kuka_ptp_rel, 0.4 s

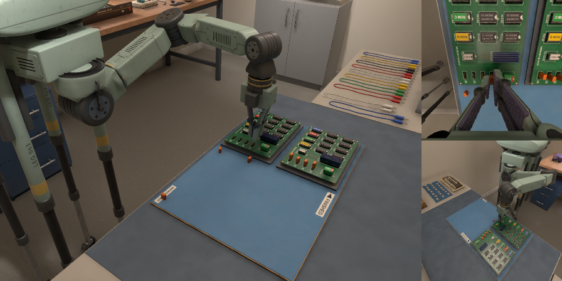R joints -80 111 82 104 68 92 -107, 656 190 75, 0 0 -100, 99 -17 0, 6. Torso joints 592. Base. Camera 877 -584 585, -35 75 -56, 90 43 1

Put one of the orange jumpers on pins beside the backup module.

PTP_REL {A1 -0.02, A2 -0.79, A3 1.15, A4 0.87, A5 1.04, A6 -1.12, A7 -0.36}
GRIP(0.1)
